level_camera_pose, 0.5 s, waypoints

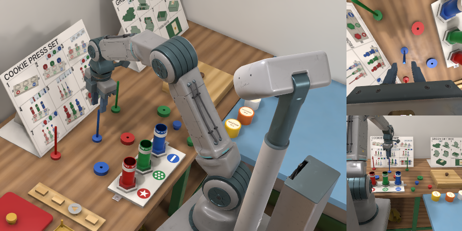R -79 1209 1413, 0 100 1, 65 1 -76, 34. Base. Camera 1367, 9 65 75, 99 -13 0
R480802603500600501565501424034 B500500500

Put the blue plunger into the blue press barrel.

R480812603500600501574501433024
